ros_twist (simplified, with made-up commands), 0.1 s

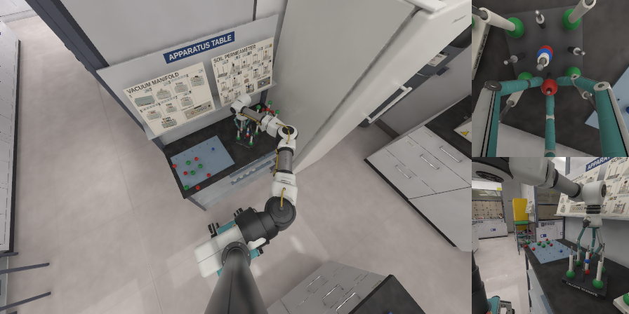R 680 -406 97, 1 1 -100, 0 100 1, 27, tips 0 -21 199, 17 9 200, -17 9 199. Base. Camera 36 -38 1111, 39 -19 -90, -45 -89 0

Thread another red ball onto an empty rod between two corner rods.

twist: {linear: {x: -0.001, y: 0.000, z: 0.116}, angular: {x: 0.00, y: 0.00, z: 0.00}}
gripper: {position: 0.030}
thumb: {thumb_x: 0.000, thumb_y: 0.000, thumb_z: 0.000}
index: {index_x: 0.000, index_y: 0.000, index_z: 0.000}
middle: {middle_x: -0.014, middle_y: 0.003, middle_z: -0.003}
cmd_vel: {linear: {x: 0.000, y: 0.000}, angular: {z: 0.00}}
